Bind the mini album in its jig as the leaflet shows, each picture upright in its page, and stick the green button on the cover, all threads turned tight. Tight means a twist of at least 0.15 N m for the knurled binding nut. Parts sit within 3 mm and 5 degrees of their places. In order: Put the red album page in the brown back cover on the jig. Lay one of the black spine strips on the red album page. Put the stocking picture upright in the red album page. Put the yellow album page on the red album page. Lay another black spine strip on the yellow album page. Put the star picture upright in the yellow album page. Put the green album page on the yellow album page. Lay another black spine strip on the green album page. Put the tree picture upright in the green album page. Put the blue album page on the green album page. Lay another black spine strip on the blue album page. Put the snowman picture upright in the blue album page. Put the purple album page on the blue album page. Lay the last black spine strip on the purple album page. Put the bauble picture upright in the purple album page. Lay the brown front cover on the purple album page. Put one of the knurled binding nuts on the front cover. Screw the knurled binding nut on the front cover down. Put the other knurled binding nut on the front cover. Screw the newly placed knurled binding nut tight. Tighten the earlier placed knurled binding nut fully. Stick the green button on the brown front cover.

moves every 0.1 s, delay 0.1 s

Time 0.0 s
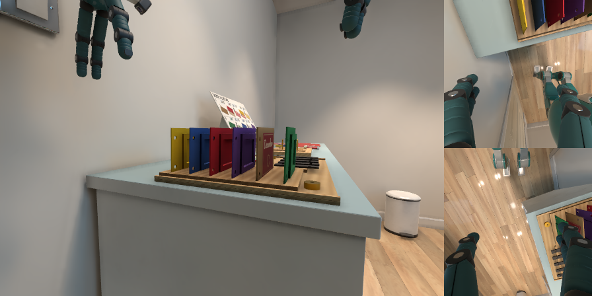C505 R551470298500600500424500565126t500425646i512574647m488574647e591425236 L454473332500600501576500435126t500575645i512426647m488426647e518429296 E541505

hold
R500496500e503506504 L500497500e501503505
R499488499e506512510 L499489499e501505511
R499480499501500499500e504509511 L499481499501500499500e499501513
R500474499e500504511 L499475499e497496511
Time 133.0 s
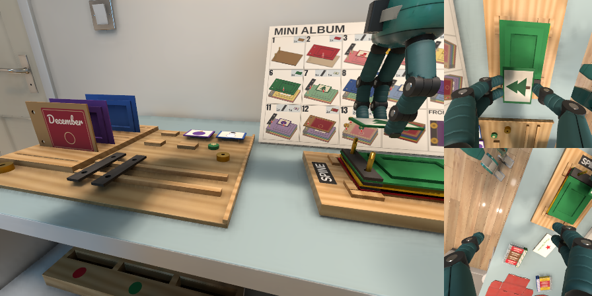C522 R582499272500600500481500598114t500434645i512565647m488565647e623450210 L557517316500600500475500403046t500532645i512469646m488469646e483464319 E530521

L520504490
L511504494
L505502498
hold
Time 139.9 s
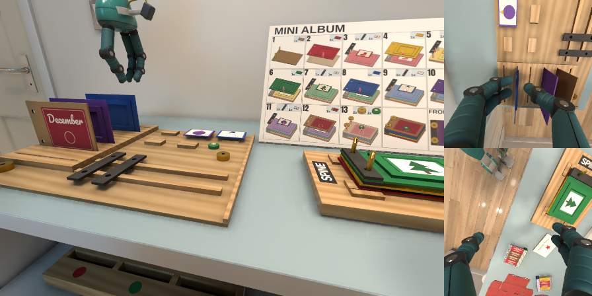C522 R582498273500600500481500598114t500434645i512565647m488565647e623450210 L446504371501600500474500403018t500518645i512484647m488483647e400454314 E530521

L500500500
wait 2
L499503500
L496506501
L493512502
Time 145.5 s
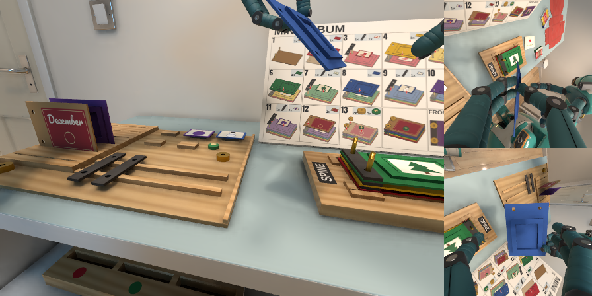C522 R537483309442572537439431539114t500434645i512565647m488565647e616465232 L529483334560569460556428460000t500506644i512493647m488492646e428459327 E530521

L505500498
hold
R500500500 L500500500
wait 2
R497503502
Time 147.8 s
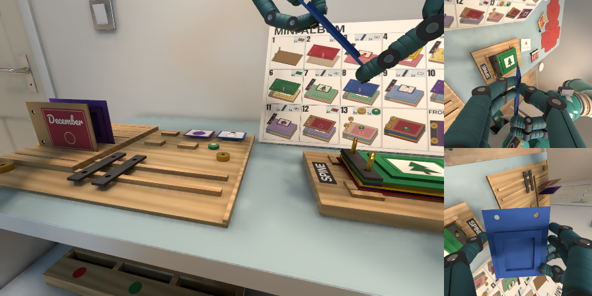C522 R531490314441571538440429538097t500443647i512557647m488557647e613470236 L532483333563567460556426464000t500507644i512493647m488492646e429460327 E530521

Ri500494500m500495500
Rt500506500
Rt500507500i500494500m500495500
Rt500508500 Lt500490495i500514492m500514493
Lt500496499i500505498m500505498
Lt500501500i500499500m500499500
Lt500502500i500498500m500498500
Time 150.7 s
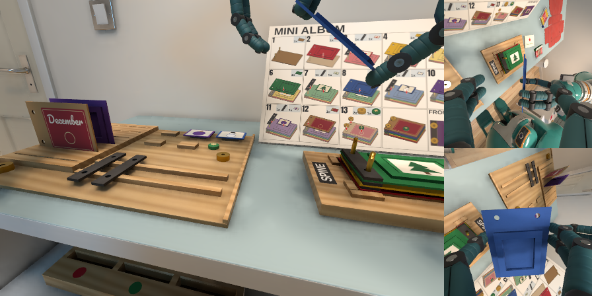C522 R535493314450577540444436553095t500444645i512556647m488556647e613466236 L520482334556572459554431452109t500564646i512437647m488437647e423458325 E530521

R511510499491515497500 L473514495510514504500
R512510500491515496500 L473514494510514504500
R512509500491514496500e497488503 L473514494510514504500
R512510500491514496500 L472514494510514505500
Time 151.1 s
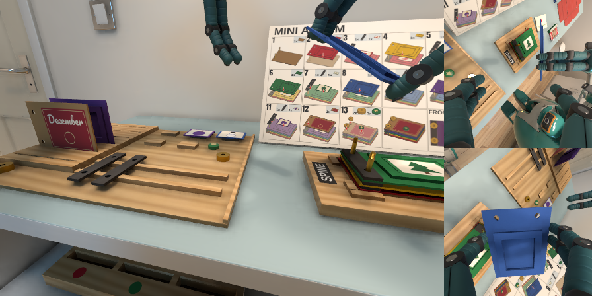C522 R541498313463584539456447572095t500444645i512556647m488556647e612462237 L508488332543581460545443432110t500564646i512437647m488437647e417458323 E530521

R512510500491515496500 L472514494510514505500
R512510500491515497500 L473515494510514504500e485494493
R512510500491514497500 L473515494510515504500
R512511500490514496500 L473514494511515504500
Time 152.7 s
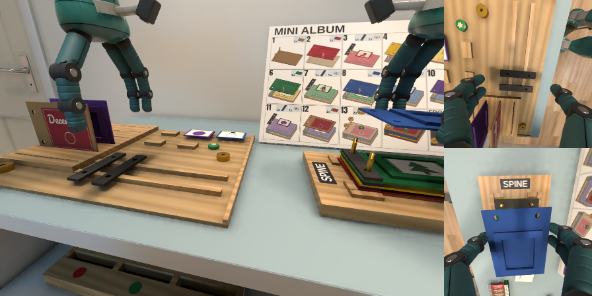C522 R561514313500600504522496597095t500444645i512556647m488556647e602458248 L461516322501600498478498403110t500564646i512437647m488437647e389450304 E530521

L498514500
L499507500500500500500
L500502500
hold
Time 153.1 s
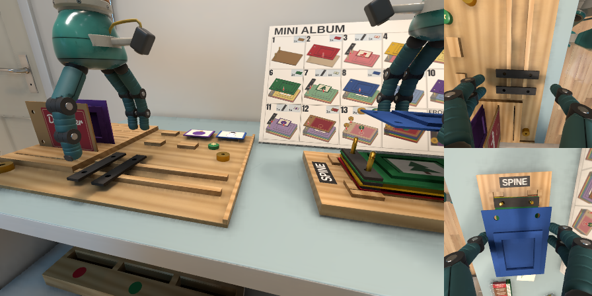C522 R561514313501600503524497597095t500444645i512556647m488556647e602458248 L459523322500600500475500403110t500564646i512437647m488437647e389451304 E530521

hold
R497505501500500499500
R494510502500500498500
R491516502499500498500
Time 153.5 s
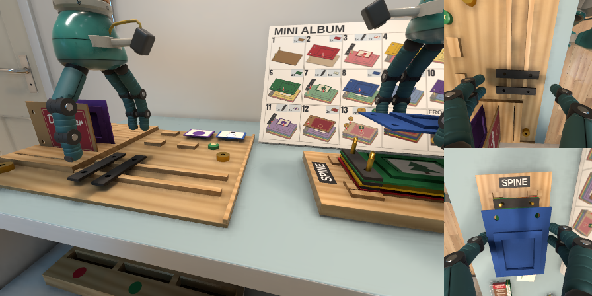C522 R560517314502600503524496597095t500444645i512556647m488556647e601459249 L459523322500600500475500403110t500564646i512437647m488437647e388451304 E530521

R491519502499501498500
R494517502500501498500
R498512501
R499509500
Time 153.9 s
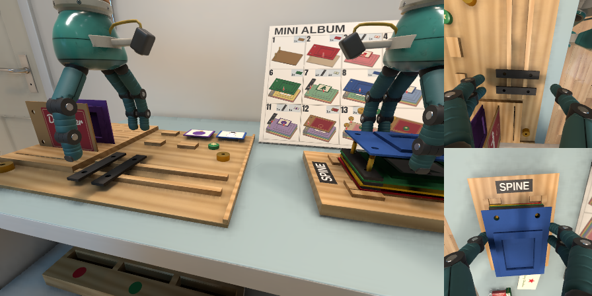C522 R557523314505600502524496597095t500444645i512556647m488556647e598462251 L459523322500600500475500403110t500564646i512437647m488437647e389451304 E530521

R500507500
R500505500
R500504500
hold
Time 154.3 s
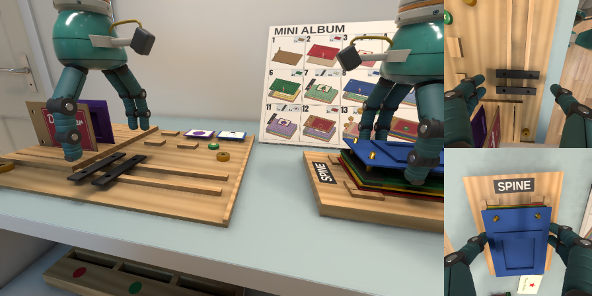C522 R557526314505600503524496597095t500444645i512556647m488556647e598464251 L459523322500600500475500403110t500564646i512437647m488437647e389451304 E530521

hold
hold
R500502500 L500503500
R500505500 L501508500
R500507500 L502514500
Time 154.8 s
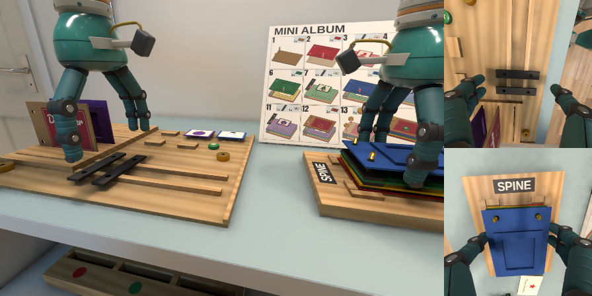C522 R557527314505600503524496597095t500444645i512556647m488556647e598464251 L459524322500600500475500403110t500564646i512437647m488437647e389451304 E530521

R500507500 L502519500
L502522500
L501522500
L501516500
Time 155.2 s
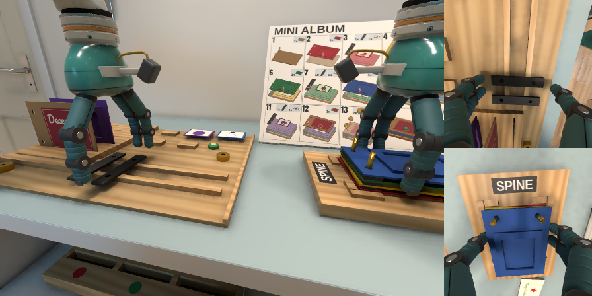C522 R557529314505600503524496597095t500444645i512556647m488556647e598466252 L460533322500600500475500403110t500564646i512437647m488437647e390456307 E530521

L500510499
L500504500
hold
L500500500
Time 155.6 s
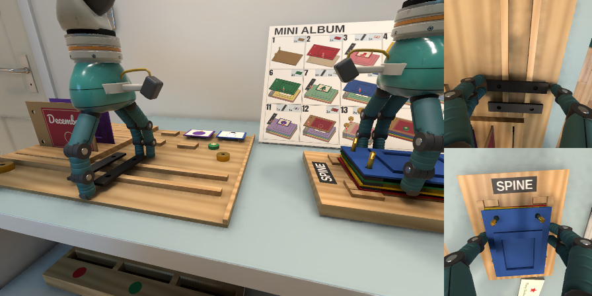C522 R557529314505600503524496597095t500444645i512556647m488556647e598466252 L460536321500600500474500403110t500564646i512437647m488437647e390457307 E530521

hold
Rt500506501i500495501m500496501 Lt500496500i500504500m500503500
Rt500502500i500498500m500499500 Lt500495500i500510500m500510500
Rt500499500i500501500m500501500
Rt500498500i500502500m500502500 Li500504500m500503500
Rt500497500i500503500m500503500 Lt500502500
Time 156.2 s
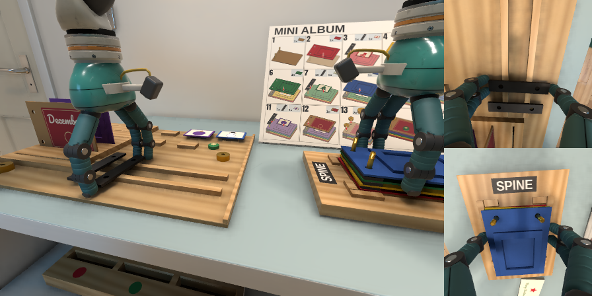C522 R557529314505600503524496597098t500442645i512558647m488558647e598466251 L460536321500600500474500403098t500560646i512445647m488445647e390457307 E530521

Rt500496500i500504500m500504500 Lt500498500i500502500m500501500
Rt500493500i500506500m500506500 Lt500494501i500505501m500505500
Ri500505500m500505500 Lt500490501i500509500m500508500
hold
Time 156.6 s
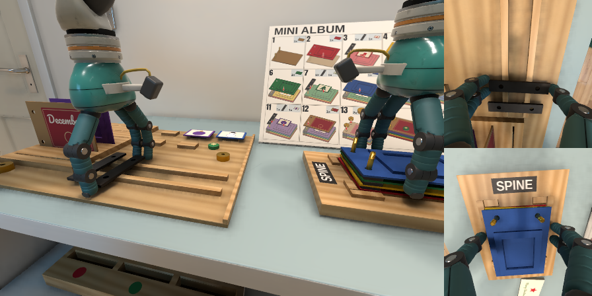C522 R557529314505600503524496597111t500435645i512563647m488564647e598466251 L460536321500600500475500403096t500559646i512446647m488446647e390457307 E530521

Lt500490500i500509500m500508500
hold
hold
L500499500t500490501
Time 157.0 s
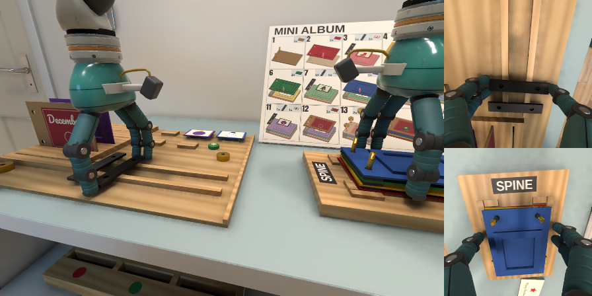C522 R557529314505600503524496597113t500434645i512564647m488565647e598466252 L460536321500600500475500403095t500559645i512447647m488447647e390457307 E530521

R500495500 L500495500
R500489500 L500489500
R500479500 L500478500
R502471497500499500500e502482497 L502469500
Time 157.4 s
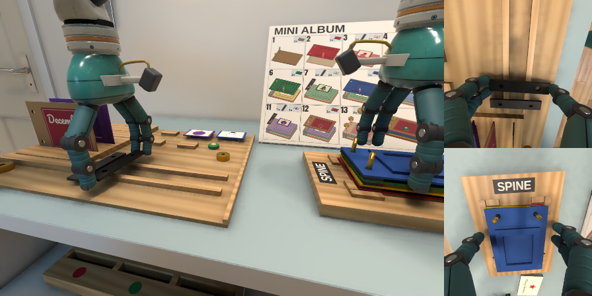C522 R557526314505600503524496597113t500434645i512564647m488565647e598465251 L460532321500600500475500403095t500559645i512447646m488448647e390456306 E530521

R508466487500496500500e510479489 L511463499
R515467475499492501500e519481480 L522462498
R520472467499490501500 L537473497e529506526
R524479461498488501500 L548486497e542513534
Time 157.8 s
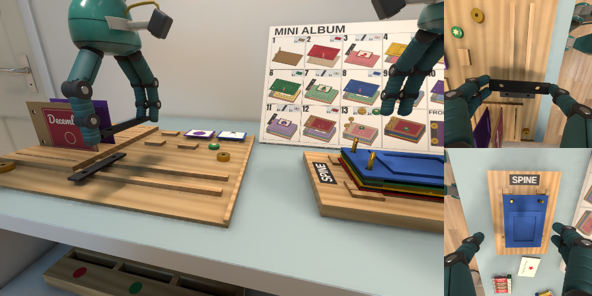C521 R559506306504600503514497599113t500434645i512564647m488565647e603450245 L466511323500600500475500403095t500559645i512447646m488448647e393449313 E530521

R525483459498487501500 L552494497
R526485458498487501500 L553499497
R525485458499488501500 L553501497500500499500
R524486460498488501500 L553502496
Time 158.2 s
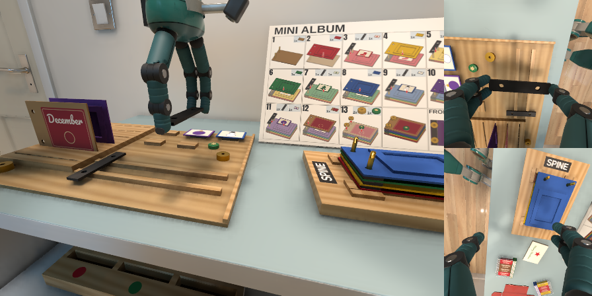C522 R574503286502600502495498600113t500434645i512564647m488565647e618452225 L493515320500600500474500403095t500559645i512447646m488448647e419461324 E530521

R521488465498489501500 L552502496
R517491472499492501500 L552503497
R512494481499494501500 L553502497
R507496488 L553502497500500500500
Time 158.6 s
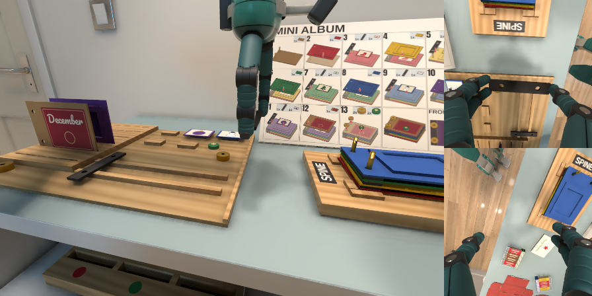C522 R582499274500600501482499598113t500434645i512564647m488565647e623450211 L516516319500600500474500403095t500559645i512447646m488448647e443465329 E530521

R503498495499499500500 L551502497
L550502497500500499500
L544502497e541498492
L536501498
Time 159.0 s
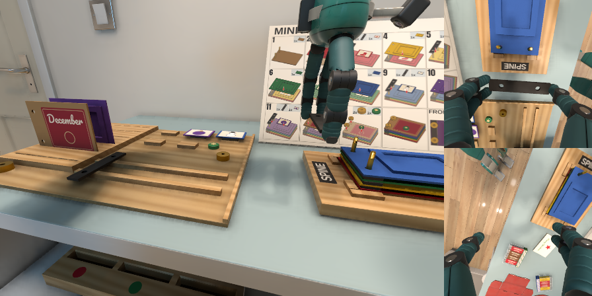C522 R582498273500600500481500598113t500434645i512564647m488565647e623450210 L535517318499600500474499403095t500559645i512447646m488448647e460466328 E530521

L525500499
L515501499
L506501499
R500500500
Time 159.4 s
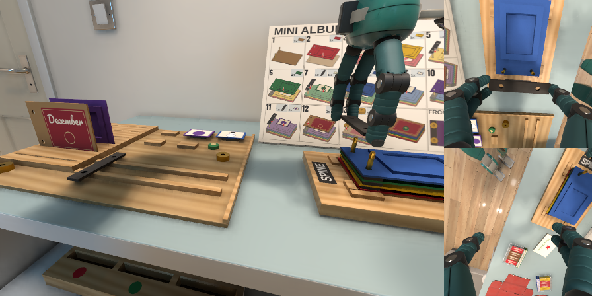C522 R582498273500600500481500598113t500434645i512564647m488565647e623450210 L545517317500600500474500403095t500559645i512447646m488448647e472466324 E530521

hold
hold
hold
L503503500500499500500
L506508500
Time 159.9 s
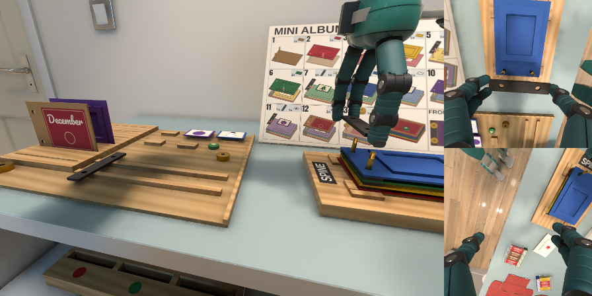C522 R582498273500600500481500598113t500434645i512564647m488565647e623450210 L546517317500600500475500403095t500559645i512447646m488448647e472466324 E530521

L507513500500498500500
L506515500500498499500
L504513500
L502510500
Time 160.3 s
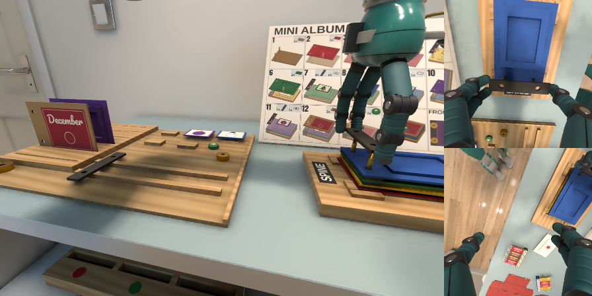C522 R582498273500600500481500598113t500434645i512564647m488565647e623450210 L548523317501600500477500403095t500559645i512447646m488448647e474469324 E530521

L500507500
L500505500
L500504500
L500504500
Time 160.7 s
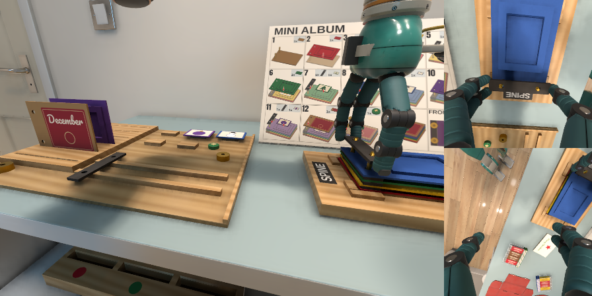C522 R582498273500600500481500598113t500434645i512564647m488565647e623450210 L548526317501600500477501403095t500559645i512447646m488448647e474470324 E530521

hold
hold
hold
L500502500
L500504500
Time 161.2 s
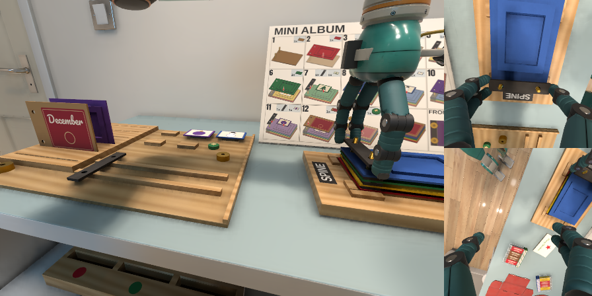C522 R582498272500600500481500598113t500434645i512564647m488565647e623450210 L548526317501600500477501403095t500559645i512447646m488448647e474471324 E530521

L500506500
L500505500
L500503500
hold
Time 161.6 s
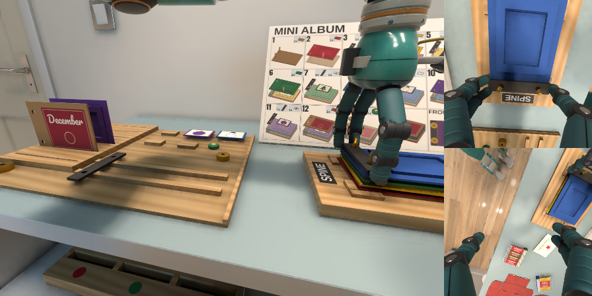C522 R582498273500600500481500598113t500434645i512564647m488565647e623450210 L548529317501600500477501403095t500559645i512447646m488448647e474472324 E530521

hold
Lt500492501i500506500m500505500
Lt500497500i500502500m500502500
Lt500501500i500499500m500499500
Lt500502500i500498500m500498500
Lt500503500i500497500m500497500
Lt500504500i500496500m500496500
Li500493500m500493500
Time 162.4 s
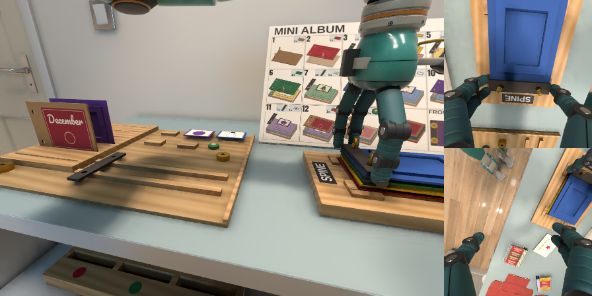C522 R582498272500600500481500598113t500434645i512564647m488565647e623450210 L548529317501600500477501403101t500562645i512444646m488445646e474472324 E530521

Lt500501500
Lt500499500
Li500499500
hold
L500496500
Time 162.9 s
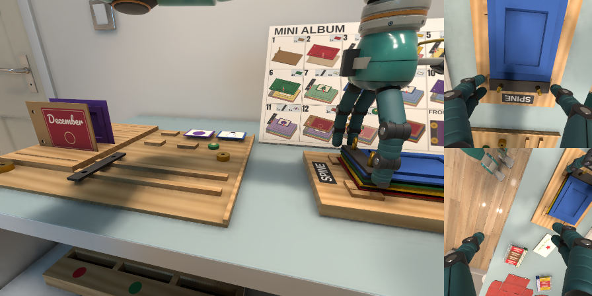C522 R582498273500600500481500598113t500434645i512564647m488565647e623450210 L548529317501600500477501403108t500564645i512438646m488439647e474472324 E530521

L500491500
L500484500
L500480500
L500483500
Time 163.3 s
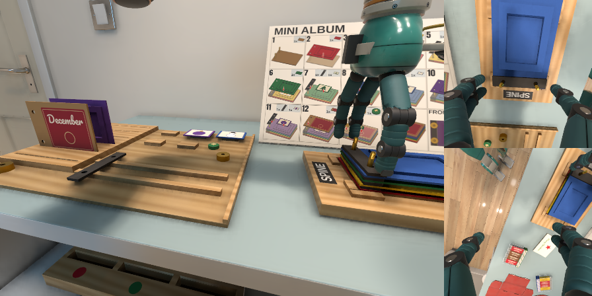C522 R582498272500600500481500598113t500434645i512564647m488565647e623450210 L548522317501600500477501403108t500564645i512438646m488439647e474469324 E530521

L500489500
hold
L500498500
hold
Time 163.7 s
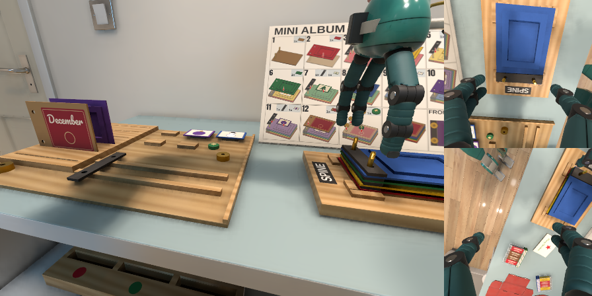C522 R582498273500600500481500598113t500434645i512564647m488565647e623450210 L548519317501600500477501403108t500564645i512438646m488439647e474468324 E530521

hold
L499496501t500491500i500509500m500509500
L496491504t500487500i500512500m500512500
L489489513i500512500m500512500
L481490522t500493500i500512500m500512500e482491506
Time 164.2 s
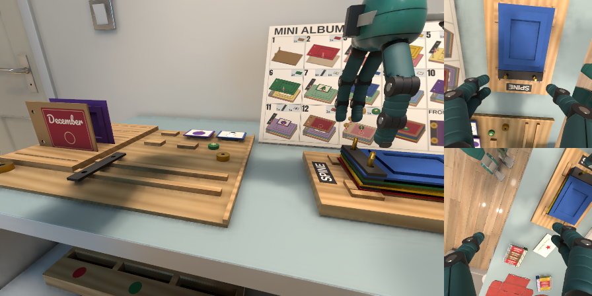C522 R582498272500600500481500598113t500434645i512564647m488565647e623450210 L546516320501600500477501403087t500553645i512449646m488449647e472466324 E530521

L474494531500501501500t500496500i500512500m500512500
L469497537t500496500i500512500m500512500
L466501540t500493500i500505500m500505500
L466501540t500491500i500505500m500504500
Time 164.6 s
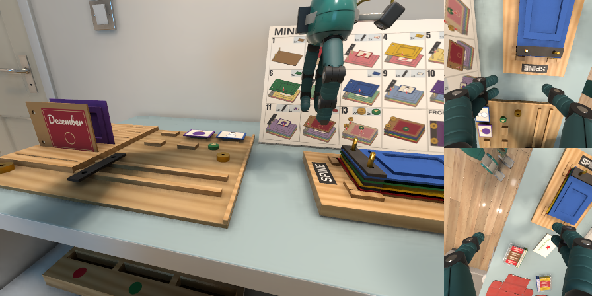C522 R582499273500600500481500598113t500434645i512564647m488565647e623450210 L535515333501600500476500403070t500548645i512461646m488461647e463465327 E530521

L466503540500501500500t500491500
L466503540t500500501i500503500m500504500
L466504540t500497500i500505500m500506500e477498502
L468505539t500499500i500501500m500501500e481497501
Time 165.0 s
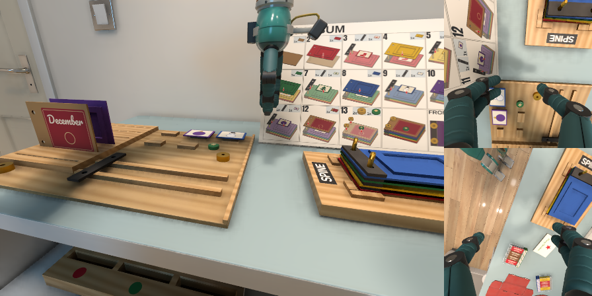C522 R582499273500600500481500598113t500434645i512564647m488565647e623450210 L518516352501600500475500403060t500541646i512465647m488465647e448465329 E530521

L473507533501501501500t500494500i500502500m500502500
L478509526t500497500i500498500m500498500
L486510516
L493509508
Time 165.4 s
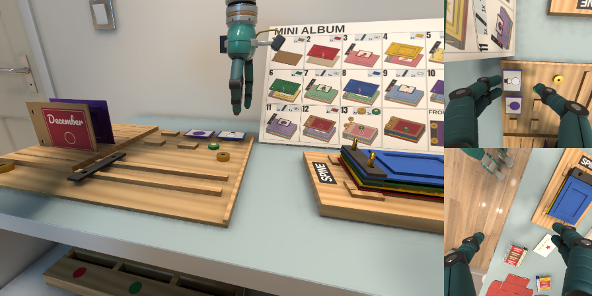C522 R582498273500600500481500598113t500434645i512564647m488565647e623450210 L508520364500600500474500403055t500537646i512465647m488465647e443466329 E530521

L498506503
hold
L500500500
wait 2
L499503501
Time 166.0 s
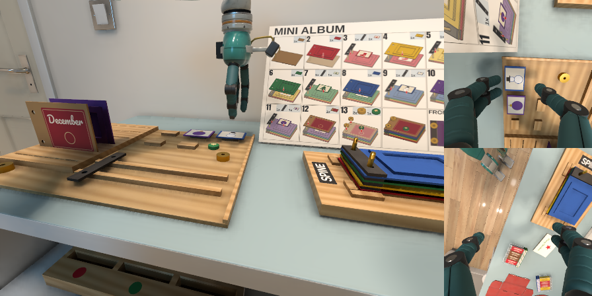C522 R582498272500600500481500598113t500434645i512564647m488565647e623450210 L508521365500600500474500403056t500537646i512464647m488465647e443467329 E530521

L498508502
L496517505
L495523506
L495525505
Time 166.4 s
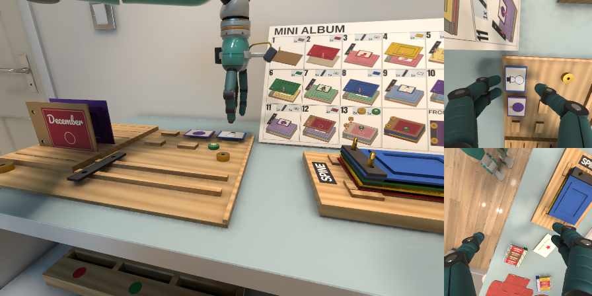C522 R582498272500600500481500598113t500434645i512564647m488565647e623450210 L506526366500600500474500403056t500537646i512464647m488465647e442470329 E530521

L497523504
L499518502
L500511500
L500505500
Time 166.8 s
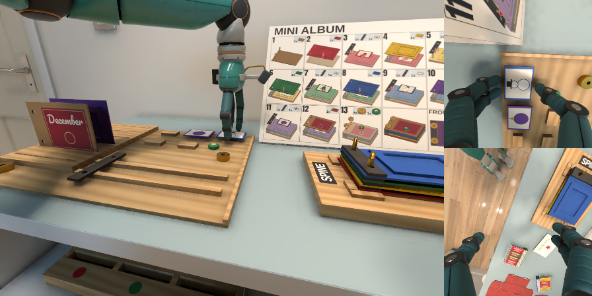C522 R582498272500600500481500598113t500434645i512564647m488565647e623450210 L505535367500600500474500403056t500537646i512464647m488465647e442474329 E530521

L500502500
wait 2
Lt500496500i500504500m500504500
Lt500495500i500505500m500505500
Lt500495500i500505500m500505500
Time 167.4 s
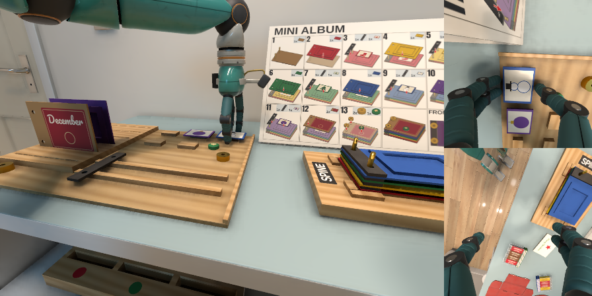C522 R582498272500600500481500598113t500434645i512564647m488565647e623450210 L505536367500600500474500403055t500536646i512465647m488465647e442474329 E530521

Lt500499500i500501500m500501500
Lt500496499i500502499m500503499
Lt500493498i500505499m500505499
L500499500t500491498i500506499m500507499
L500495500i500506499
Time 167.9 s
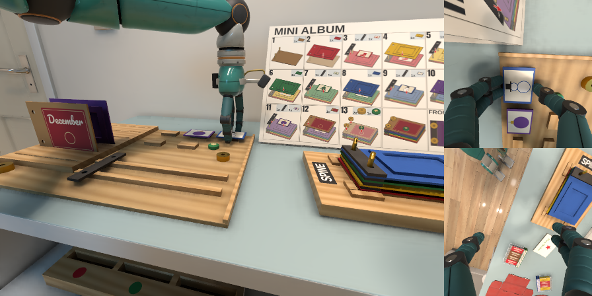C522 R582498272500600500481500598113t500434645i512564647m488565647e623450210 L505536367500600500474500403047t500532645i512468646m488469646e442474329 E530521

L500489500t500491499i500507499m500507499
L500480500
L501471499
L506464494e503480501
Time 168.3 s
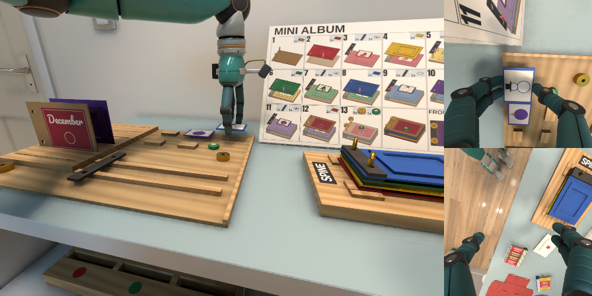C522 R582498272500600500481500598113t500434645i512564647m488565647e623450210 L505529367500600500474500403046t500532645i512469646m488469646e442472329 E530521

L513462487
L523470478
L532482470499500500500
L535493466
